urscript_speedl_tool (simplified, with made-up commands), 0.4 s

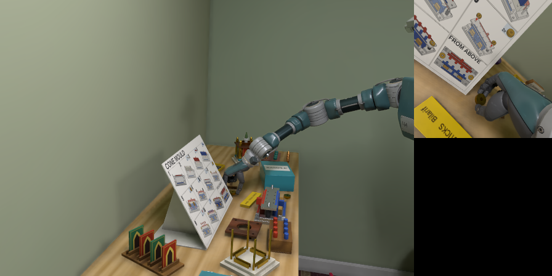R 127 594 1500, 0 100 0, -98 0 20, 22, tips 15 26 124, 24 63 125, 6 64 125, -10 40 61, -21 40 55. Base. Camera 617, 1 24 97, 100 -3 0

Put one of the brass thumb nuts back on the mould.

speedl(in_tool([0.051, -0.038, -0.180, 0.00, 0.00, -0.21]), a=5)
rq_move(235)
set_thumb([0.002, 0.010, -0.001])
set_index([0.000, -0.006, 0.000])
set_middle([0.000, -0.003, 0.000])
set_ring([0.000, 0.001, -0.003])
set_little([-0.001, 0.003, -0.006])
set_base([0.000, 0.000, 0.000])
